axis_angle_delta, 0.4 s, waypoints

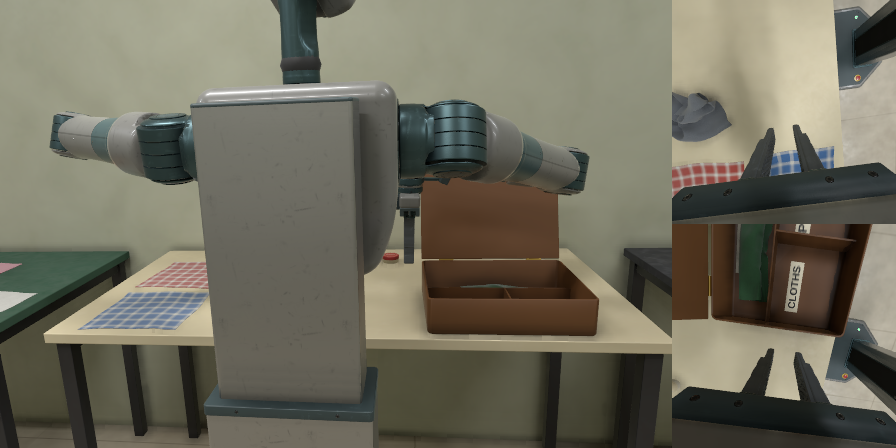R 467 -170 157, 4 2 -100, -100 0 -4, 37. L 482 297 145, 0 -2 -100, -100 -1 0, 34. Base. Camera -786 -164 535, 96 14 -23, 13 -99 -4

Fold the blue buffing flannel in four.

right position: -2.4 10.8 -1.0; rotation: -0.17 0.98 -0.08 0.9
left position: -3.5 -0.5 -0.5; rotation: 0.97 -0.25 0.02 0.6; gripper: 3.2
base: 0.0 0.0 0.0
